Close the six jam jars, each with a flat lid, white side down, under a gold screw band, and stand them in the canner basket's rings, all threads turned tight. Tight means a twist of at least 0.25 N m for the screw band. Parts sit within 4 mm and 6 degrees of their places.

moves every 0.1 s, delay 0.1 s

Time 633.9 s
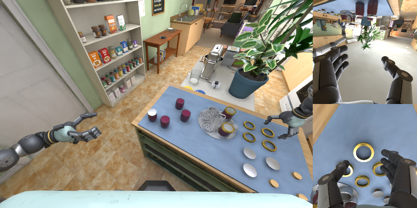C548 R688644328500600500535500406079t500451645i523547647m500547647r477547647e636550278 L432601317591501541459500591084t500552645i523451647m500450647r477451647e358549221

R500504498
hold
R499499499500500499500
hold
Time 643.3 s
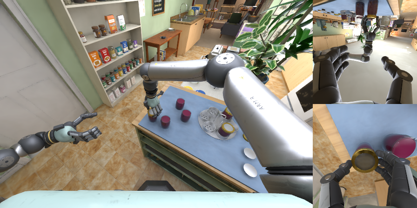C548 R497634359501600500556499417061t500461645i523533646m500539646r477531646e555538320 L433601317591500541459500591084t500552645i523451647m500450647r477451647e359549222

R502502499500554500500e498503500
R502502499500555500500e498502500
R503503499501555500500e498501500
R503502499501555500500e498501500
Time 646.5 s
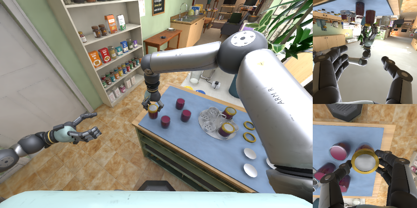C548 R499620356499600499403500525061t500461644i523533646m500540647r477531646e557521316 L433601317591500541459500591084t500552645i523451647m500450647r477451647e359549221

R504476494500451500500e497474490 L502499499
R504476494500452500500e497474489 L507499501
R504476494500451500500e496474487 L515499505
R504476494500451500500e496474486 L527499510
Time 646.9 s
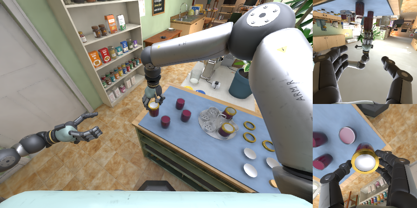C548 R500609354500600499416500445061t500461644i523533646m500540647r477531646e557509311 L437601319591500541459500591084t500552645i523451647m500450647r477451647e359550223

R505476494500450500500e495475486 L538499515
R505476495499451500500e495476485 L545498519
R505477494499452500500e494477484 L549499520
R504477494500452500500e496479484 L549499520
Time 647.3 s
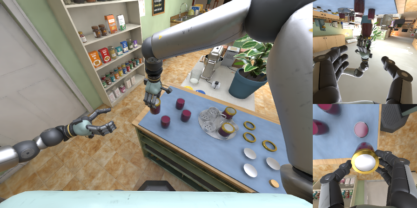C548 R502601352500600499466499406061t500461644i523533646m500540647r477531646e556498304 L453601326591500541459500591084t500552645i523451647m500450647r477451647e358553238

R504476493500451500500e499483487 L550498520
R504476493500451500500e500485488 L550498520
R504476494500451500500e501486489 L551499521501500500500
R504479494500455500500e499487488 L550499521
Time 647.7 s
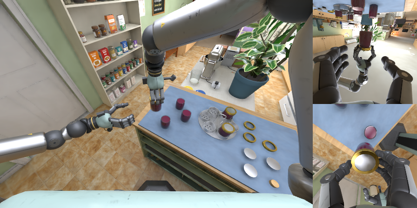C548 R503592350501600500537499407061t500461644i523533646m500540647r477531646e556491298 L475600334591500540460500591084t500552645i523451647m500450647r477451647e362557261

R504481495500460500500e499489489 L550499521
R503486496499473500500e500495495 L549499520
R502491497500484500500 L548498519t500496500i500501500m500502500r500501500
R502495498500493500500 L539498516t500492500i500505500m500505500r500504500
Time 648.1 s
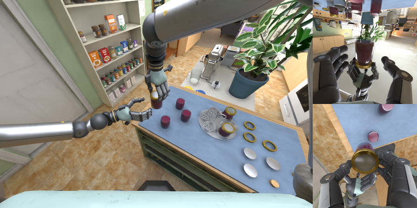C548 R504586348501600500573499431061t500461644i523533646m500540647r477531646e557487295 L496600343592500540460500592083t500551645i523451647m500450647r477451647e372562282

R501497498 L529499511t500489500i500508500m500508500r500508500
L519499506t500490500i500511500m500511500r500511500
L510499503i500511500m500511500r500511500
L504499500t500495500i500505500m500505500r500505500
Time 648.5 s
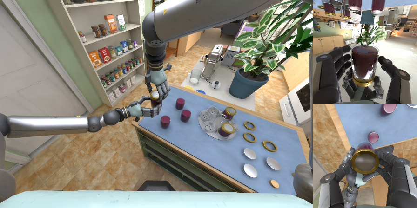C548 R504586348501600500574499433061t500461644i523533646m500539647r477531647e556487294 L504600347591500540460500591064t500541645i523460647m500460647r477460647e377564289

Lt500501500i500500499m500500499r500500499
Lt500490498i500504499m500504499r500504499
Lt500479496i500510499m500510499r500510499
L502499499500501500500t500472493i500515498m500515498r500514498
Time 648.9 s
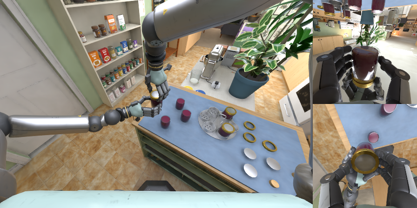C548 R504586348501600500574499433061t500461644i523533646m500539647r477531647e556487294 L505600347591500541459500591061t500540645i523461646m500461646r477461646e378564289

hold
Lt500473494i500516498m500515498r500515498
R501498498500502501500 Lt500476494i500514498m500514498r500514498
R501499498500511501500 Lt500477495r500513498
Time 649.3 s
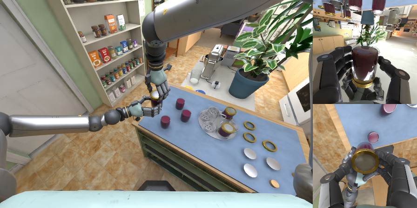C548 R504586348501600500573499432061t500461644i523533646m500540647r477531647e557487295 L505600347592500540460500592060t500539644i523461646m500462646r477462646e378564289

R501499498500524500500 Lt500478496m500513499
R501500499500539500500 Li500513499r500512499
R501500499500550500500 Lt500479496
R502500499500556500500 Li500512499m500512499
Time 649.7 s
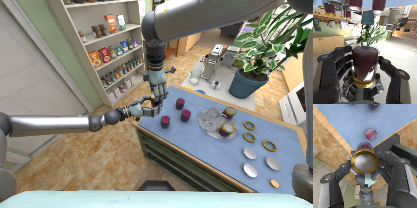C548 R504586348500600499529499404061t500461644i523533646m500539647r477531647e559491298 L505600347592500540460500592060t500539645i523461647m500462646r477462646e378564289

R502501499500558500500
R502501498500558500500e505514511
R502500498500557500500
R502500497500558500500
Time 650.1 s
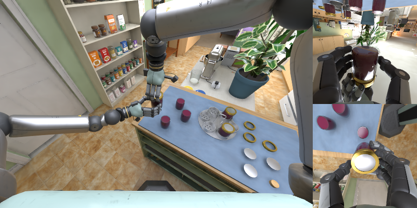C548 R504587349500600500446500416061t500461644i523533646m500539647r477531647e563496303 L505600347592500540460500592060t500539645i523461647m500462647r477462647e378564289

R502500497499557500500e503512509
R502500498499558500500e500506504
R501500498500556500500e499500500
R501500497500552500500e500502501
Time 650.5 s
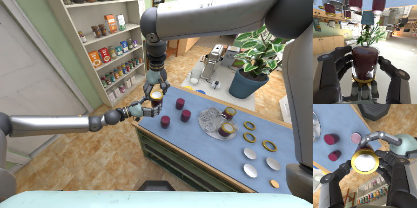C548 R504587348500600499401500485061t500461644i523533646m500539647r477531647e564499304 L505600347592500540460500592060t500539645i523461647m500462647r477462647e378564289

R501500497500546501500e501503502
R501501498500534501500e500501500
R502500498500523500500
R501498499500498500500 L501499499500500500500
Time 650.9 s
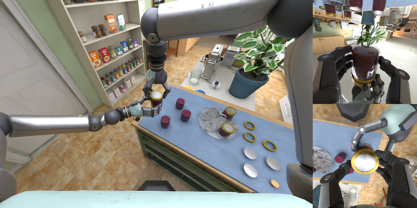C548 R504587348500600500406500535061t500461644i523532646m500539647r477531647e564499304 L505600347592500539461500592060t500540645i523462646m500462646r477462646e378564289

R501498499
hold
hold
hold
